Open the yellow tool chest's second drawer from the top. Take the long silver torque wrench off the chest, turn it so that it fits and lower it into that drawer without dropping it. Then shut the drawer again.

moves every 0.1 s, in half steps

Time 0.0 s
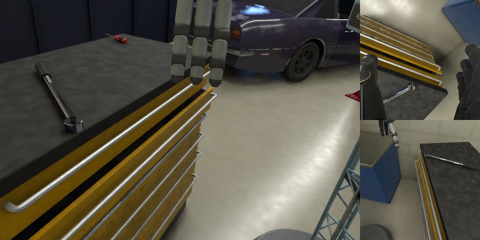C528 R514534377500600500492500400153t500408676i530590678m500590678r470590678e584377407

hold
R500502502500502500500t500503500i500497500m500497500r500497500
R501508506498504502500t500507500i500493500m500493500r500493500
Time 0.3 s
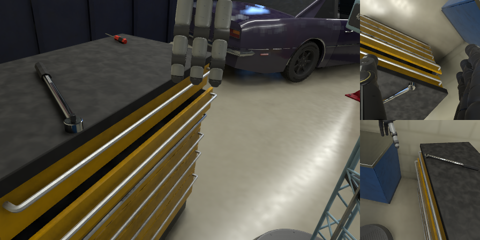C528 R514534377500600500492500400153t500408676i530590678m500590678r470590678e584378407

R501518510497508507500t500510500i500490500m500490500r500490500
R502528516495512511500t500511500i500489500m500489500r500489500
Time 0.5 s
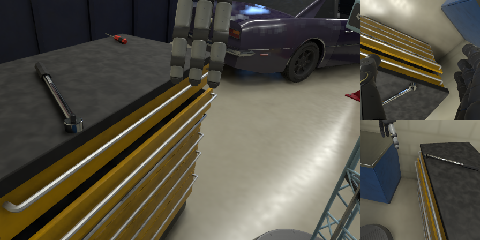C528 R514536378498600499489499401146t500414677i530583679m500583679r470583679e584378407

R503538524492518513500t500509499i500489499m500489499r500489499
R504550530490524518500t500508499i500489499m500489499r500489499
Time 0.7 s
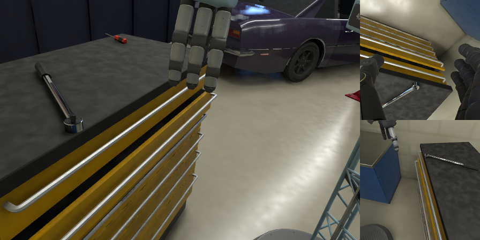C528 R514540380494600497483496401133t500420677i530576679m500576679r470576679e584378407

R503558534489528520500t500506500i500490500m500490500r500490500
R505564534487530522500t500506500i500490500m500490500r500490500
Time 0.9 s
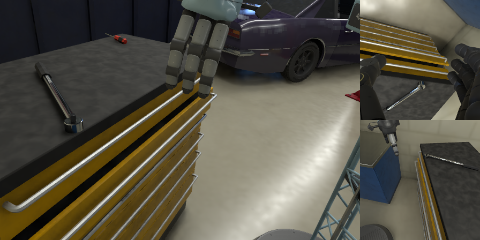C528 R514546383486599494474491404122t500424676i530570678m500570678r470570678e582379407

R505566536487530522500t500507500i500489500m500489500r500489500
R503566538487530522500t500508500i500488500m500488500r500488500
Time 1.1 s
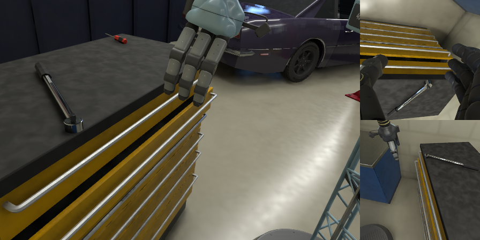C528 R515553387478597492464484408113t500427676i530564678m500564678r470564678e578381408

R503566538487530522500t500509499i500488500m500488500r500488500
R503566538487530522500t500509499i500488500m500488500r500488500
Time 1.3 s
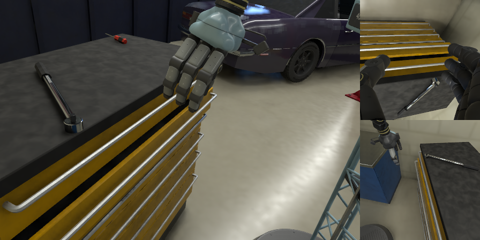C528 R515559391470595490456477413102t500432676i530556678m500556678r470556678e573385410

R503564538489530522500t500509500i500488500m500488500r500488500
R503566538489530524500t500510500i500488500m500488500r500488500
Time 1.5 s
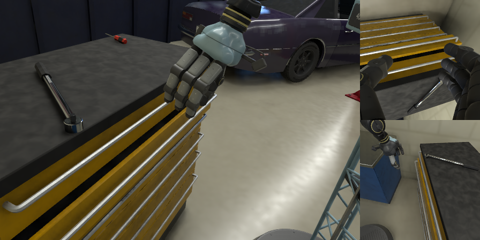C528 R515566395462592490449470420090t500437676i530549678m500549678r470549678e567390412

R503566536489530524500t500511500i500488500m500488500r500488500e425572523
R503566536487530522500t500511500i500488500m500488500r500488500e421582528
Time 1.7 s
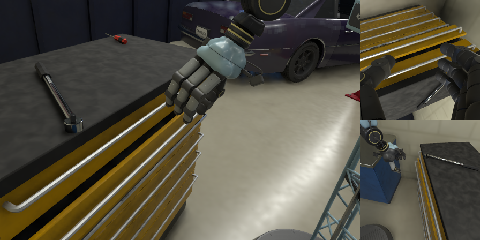C528 R515571397455589491445464425081t500441676i530544678m500544678r470544678e559397413

R501566538487530522500t500510500i500488500m500488500r500488500e421592524
R503568536487530522500t500510500i500488500m500488500r500488500e422602519
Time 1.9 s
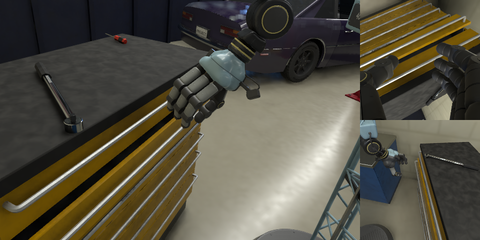C528 R515579402446584493439454435065t500448676i530536678m500536678r470536678e551406416

R503568534487530522500t500511500i500490500m500490500r500490500e424610521
R501566536487530524500t500512500i500495500m500495500r500495500e428618520
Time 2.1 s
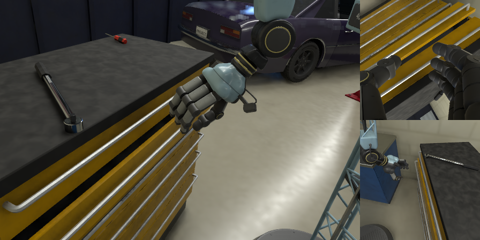C528 R515585405440580495437449442055t500452676i530530678m500530678r470530678e544417418

R499566538489530524500t500512500i500497500m500497500r500497500e434622520
R499566536489530522500t500512500
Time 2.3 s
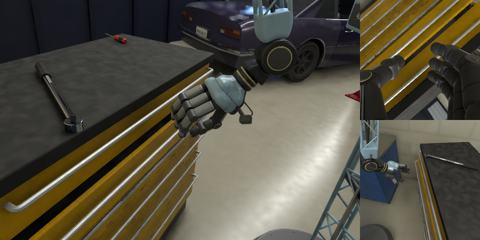C528 R515593410432573499435440454044t500460676i530527678m500527678r470527678e537429421

R499566536487530522500t500512500
R497566537487530524500t500507498i500495499m500495499r500495499
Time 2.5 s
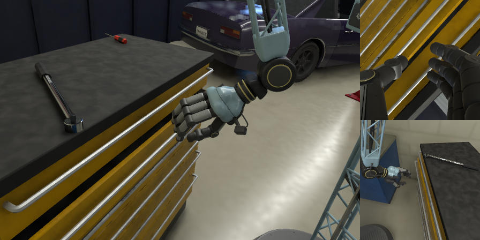C528 R515599414427568504435433464037t500467676i530526678m500526678r470526678e532442423

R498566539489530524500t500501500i500499500m500499500r500499500
R495566537489530522500t500502500
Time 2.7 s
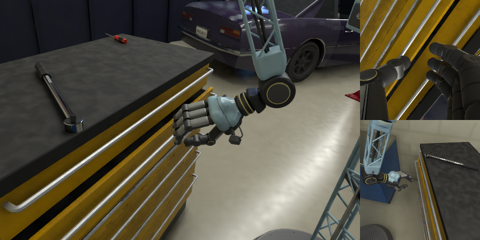C528 R514606418422562509438426474031t500470675i530524678m500524678r470524678e528455426

R493564537487530522500t500505499i500499500m500499500r500499500
R494562539487530522500t500514496i500494498m500494498r500494498
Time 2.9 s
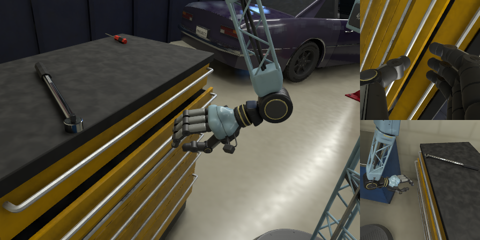C528 R513613422419557515441421484031t500471676i530525678m500525678r470525678e526467429

R492562540487530522500t500502500i500501500m500501500r500501500
R490560542489530522500
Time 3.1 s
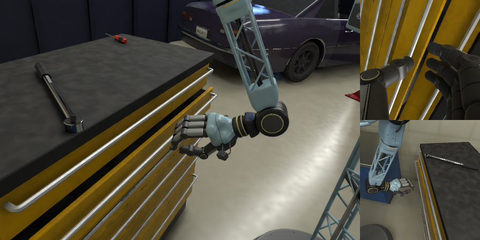C528 R513617425417553520445417492022t500476674i530522677m500522677r470522677e525478432

R486556540489530522500e504598544
R484552541489528522500
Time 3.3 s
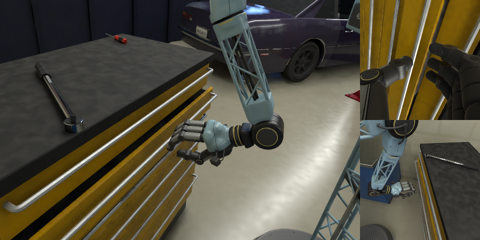C528 R511625431416546529453412503028t500474675i530525678m500525678r470525678e526489436

R481544539489526520500
R483532533492520515500
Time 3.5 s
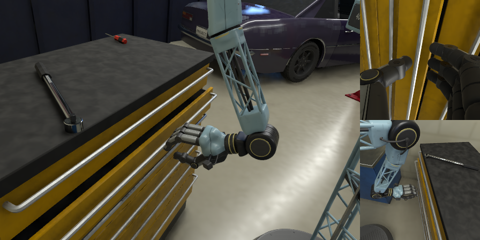C528 R509630435416541536460409511029t500473675i530525678m500525678r470525678e527497440

R485520522494514511500
R490512516497508507500
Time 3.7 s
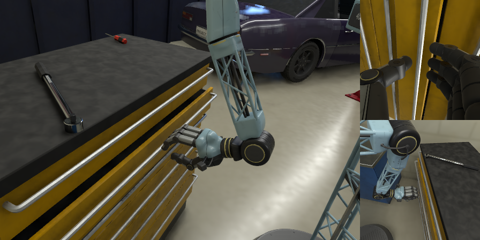C528 R508632438416538540465408515029t500473675i530525678m500525678r470525678e527501443

R493504509498504502500
R498502502498502500500
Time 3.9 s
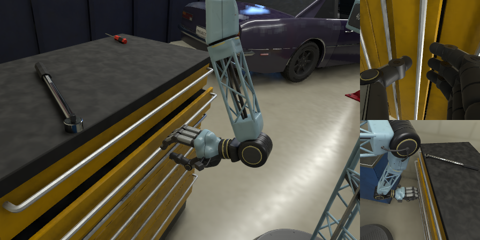C528 R507632439417537541466407516029t500473675i530525678m500525678r470525678e528502443

hold
hold
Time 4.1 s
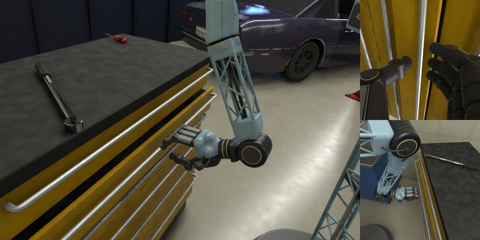C528 R507633439417538541467407517029t500473675i530525678m500525678r470525678e528502444

hold
R494502503
R485506508
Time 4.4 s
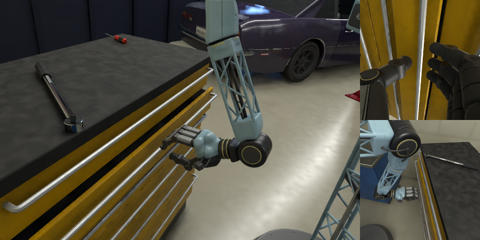C528 R507633439417538541466407517029t500473675i530525678m500525678r470525678e528502444

R470512516
R461516522
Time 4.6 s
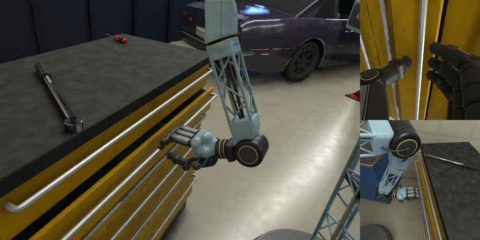C528 R505634440417538541466407517029t500473675i530525678m500525678r470525678e528502444

R461516522
R466514519
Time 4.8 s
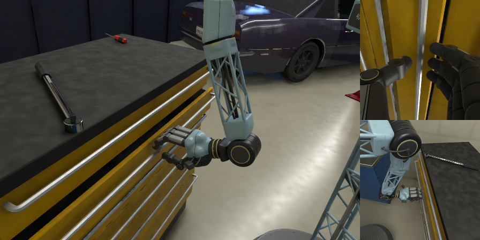C528 R499636443417537541467407517029t500473675i530525678m500525678r470525678e528502445

R476510514
R483508509
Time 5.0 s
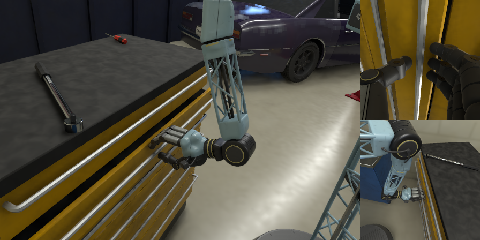C528 R497637445417537541467407517029t500473675i530525678m500525678r470525678e528502446

hold
hold
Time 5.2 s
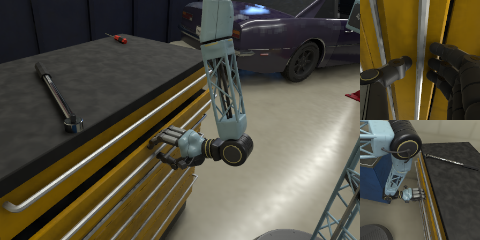C528 R496638445417538541466407517029t500473675i530525678m500525678r470525678e528502446

hold
R498500502t500502500i500497500m500497500r500497500
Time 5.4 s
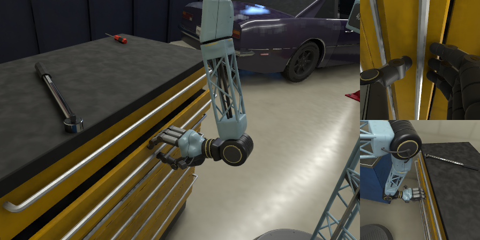C528 R496638445417538541466407517029t500473675i530525678m500525678r470525678e528502446

Rt500504500i500496500m500496500r500496500
Ri500496500m500496500r500496500
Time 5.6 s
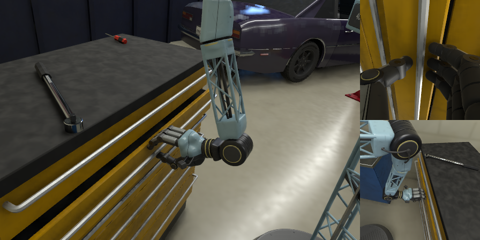C528 R495638445417538541466407517025t500475675i530523678m500523678r470523678e528502446

Rt500504500i500496500m500496500r500496500
Rt500504500i500496500m500496500r500496500
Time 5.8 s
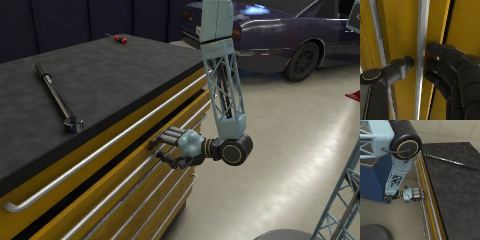C528 R495638445417538541466407517021t500477675i530521678m500521678r470521678e528502446

Rt500504500i500496500m500496500r500496500
Rt500504500i500496500m500496500r500496500
